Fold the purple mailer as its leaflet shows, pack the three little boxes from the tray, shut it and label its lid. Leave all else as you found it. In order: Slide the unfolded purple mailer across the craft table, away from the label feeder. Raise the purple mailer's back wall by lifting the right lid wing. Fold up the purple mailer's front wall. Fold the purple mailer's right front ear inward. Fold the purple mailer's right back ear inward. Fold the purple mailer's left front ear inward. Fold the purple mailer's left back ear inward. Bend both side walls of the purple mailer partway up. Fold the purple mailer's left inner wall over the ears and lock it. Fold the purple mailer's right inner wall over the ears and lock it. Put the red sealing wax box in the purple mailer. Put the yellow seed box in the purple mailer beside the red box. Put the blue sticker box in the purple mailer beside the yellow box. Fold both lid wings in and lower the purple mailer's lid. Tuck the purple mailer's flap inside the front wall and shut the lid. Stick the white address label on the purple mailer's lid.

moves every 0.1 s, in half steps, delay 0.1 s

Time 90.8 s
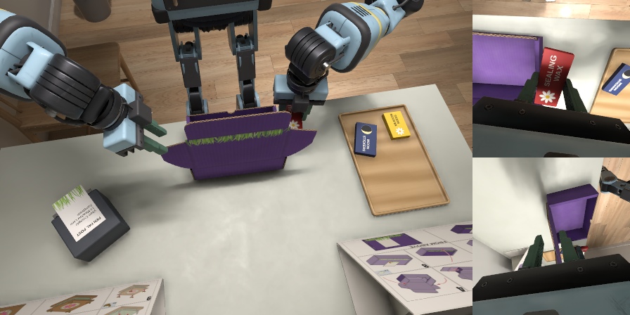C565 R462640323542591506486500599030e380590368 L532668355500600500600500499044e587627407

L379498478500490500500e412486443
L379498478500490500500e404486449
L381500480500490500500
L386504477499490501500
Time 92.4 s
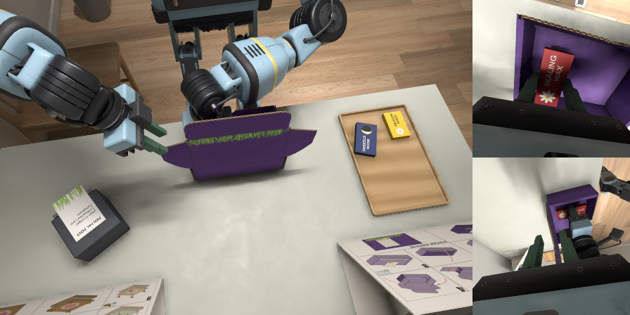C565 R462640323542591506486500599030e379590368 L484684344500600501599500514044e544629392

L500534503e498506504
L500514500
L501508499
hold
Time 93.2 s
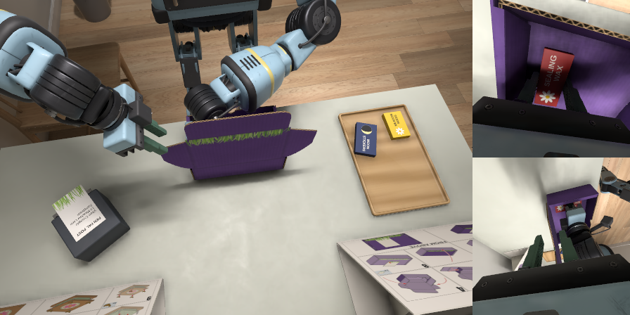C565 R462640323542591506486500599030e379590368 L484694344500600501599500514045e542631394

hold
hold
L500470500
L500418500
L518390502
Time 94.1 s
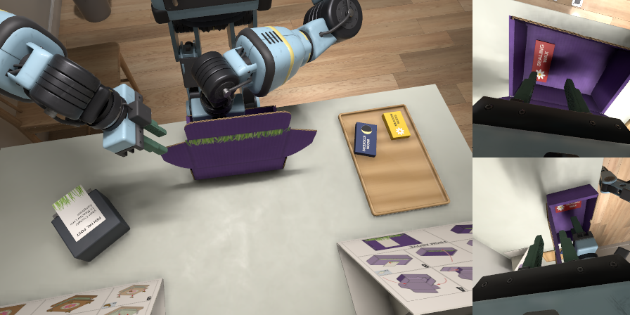C565 R462640323542590506486500599030e379590368 L493671346500600500599500514051e555626392

L629496525
L629498528
L628498526
L628498526
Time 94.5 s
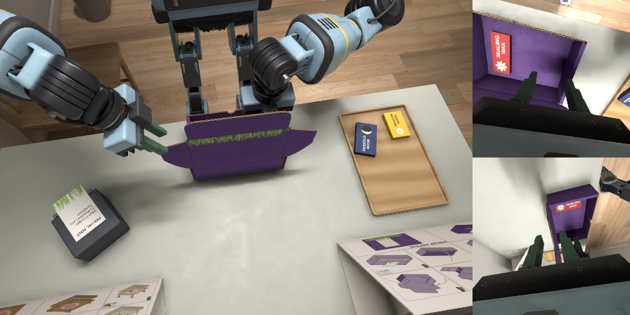C565 R462640323542590506486500599030e379590368 L520669352499600500599501514051e579627400

L628498524
L627500522e587472564
L628502521
L630504516
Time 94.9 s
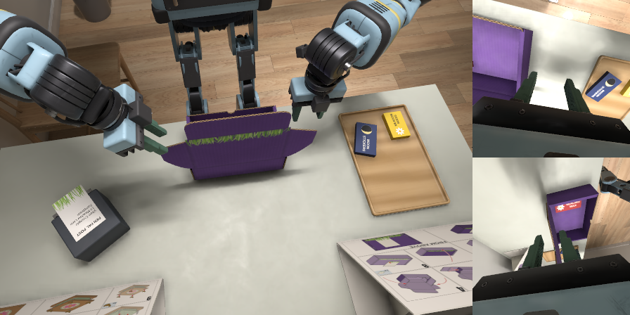C565 R462640323542590506486500599030e379590368 L548669357499600501599501514051e599623414

L627508514
L627512511499500499500
L630516508
L629516507500498500500
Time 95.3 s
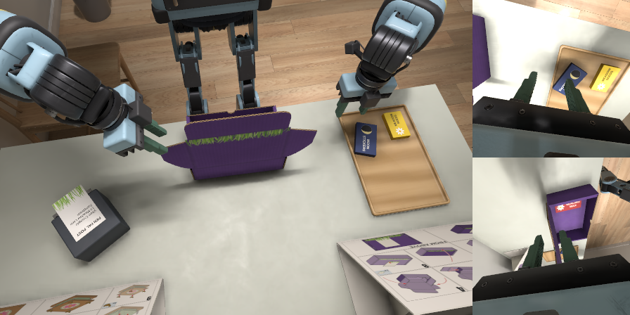C565 R462640323542590506486500599030e379590368 L575670360500600500599500514051e612617428

L629516507
L616526507
L599548507
L566550504e502500509
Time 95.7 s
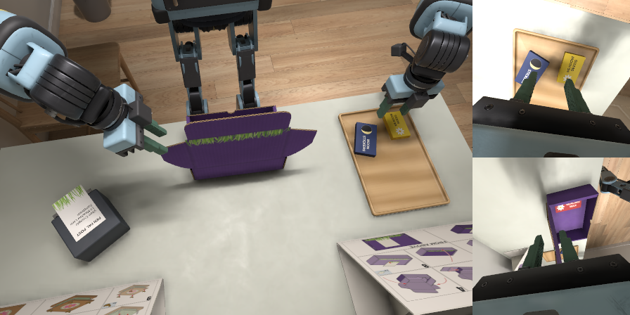C565 R462640323542590506486500599030e379590368 L602674362499600500599501515051e618612437

L530526500
hold
hold
L499500501
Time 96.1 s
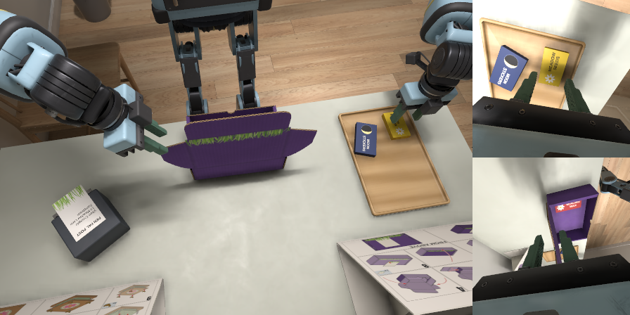C565 R462640323542591506486500599030e379590368 L611681363499600501599501514051e618612438

hold
L500504500499498499513
L500524503
L498544507
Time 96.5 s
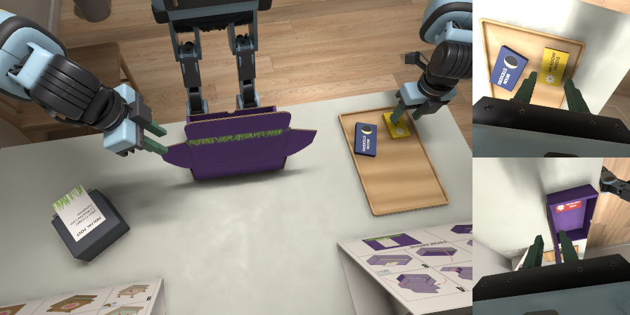C565 R462640323542591506486500599030e379590368 L611681363500600500599500515052e618612438

L498550507
L499544501
L501532499
L500522500
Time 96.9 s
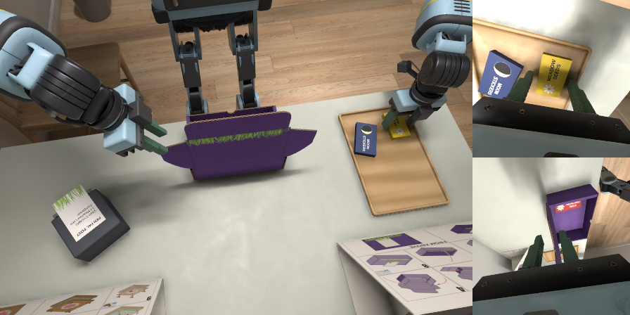C565 R462640323542591506486500599030e379590368 L611690364500600500599500515064e616616438

hold
hold
hold
hold
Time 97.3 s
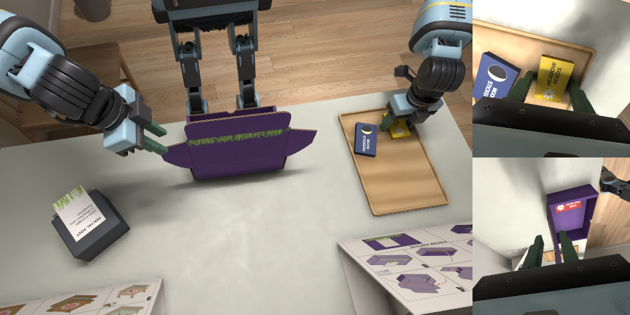C565 R462640323542591506486500599030e379590368 L611693364500600500599500515064e616617438

L500500500500500500483
hold
hold
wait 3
L499492499
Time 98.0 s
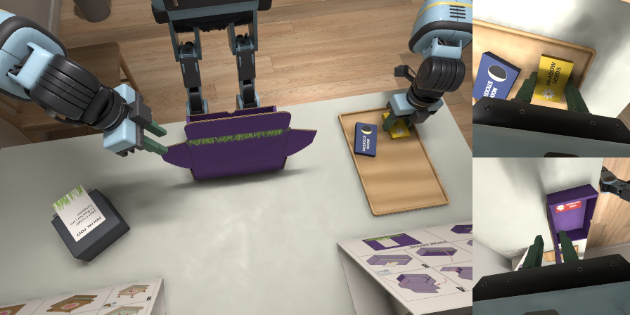C565 R462640323542591506486500599030e379590368 L611693364500600500599500515049e616617438

L496452498
L485410498
L449412498
L411444495503502500500
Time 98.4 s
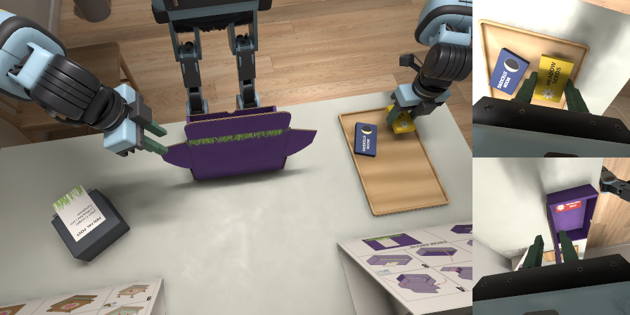C565 R462640323542591506486500599030e379590368 L608681363500600499599500515049e618614439

L389466491
L384474490e482514462
L383480491e476516457
L383480491
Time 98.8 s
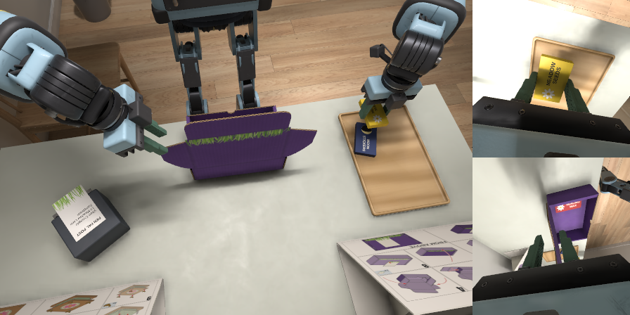C565 R462640323542591506486500599030e379590368 L585673362500600500599500515049e615615433

L382480490
L383484488501502501500
L383488485
L382490484
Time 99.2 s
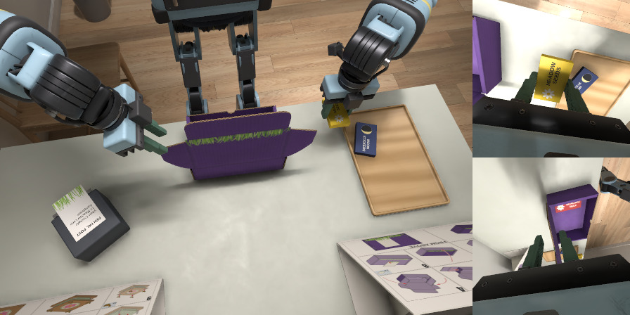C565 R462640323542591506486500599030e379590368 L560670359500600501599500514049e607620422

L382494481
L383498480
L383498477e419510439
L385500476
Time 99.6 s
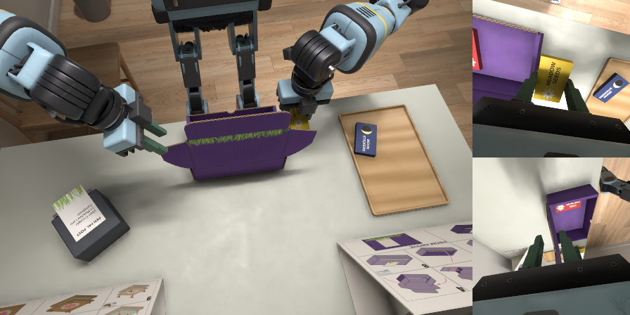C565 R462640323542591506486500599030e379590368 L534669355500600501599500514049e592625408

L385498476
L385504478
L396516476499502501500
L415528475
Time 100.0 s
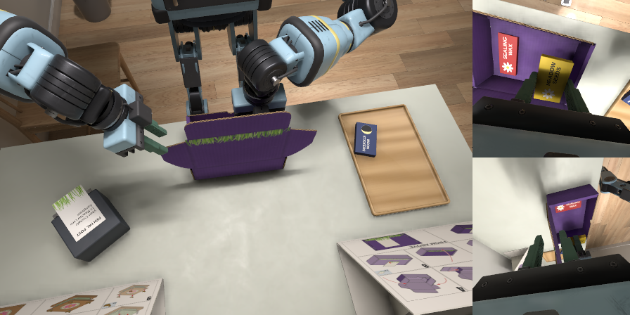C565 R462640323542591506486500599030e379590368 L509669349500600501599500514049e572626397

L453522484
hold
hold
hold
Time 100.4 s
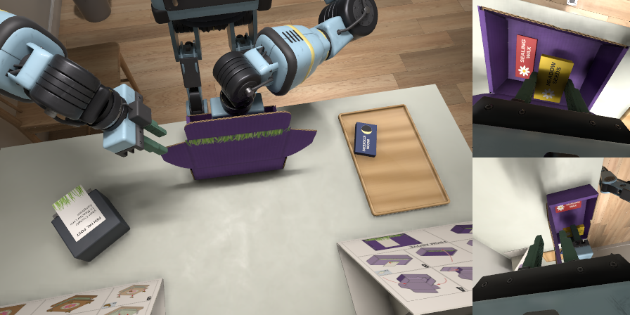C565 R462640323542591506486500599030e379590368 L501673347500600501599500513049e561627393

L500536503
L500570503
L500586503e494526514
L500576500
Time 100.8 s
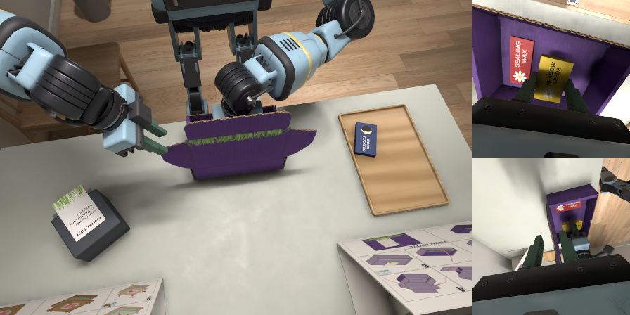C565 R462640323542591506486500599030e379590368 L501683347500600501599500513049e561630395

L500556500
L500532500
L500516500
L500510500
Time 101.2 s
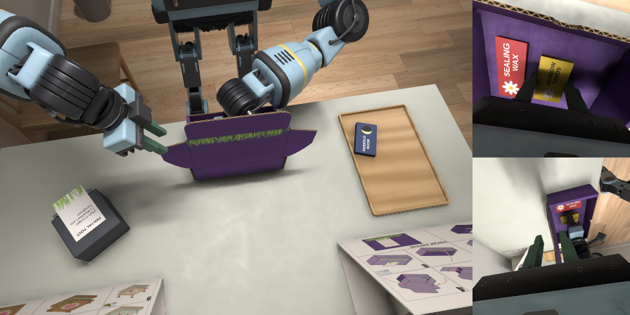C565 R462640323542591506486500599030e379590368 L501693347500600501599500513049e559634397

hold
hold
hold
L501500501500500500507
hold
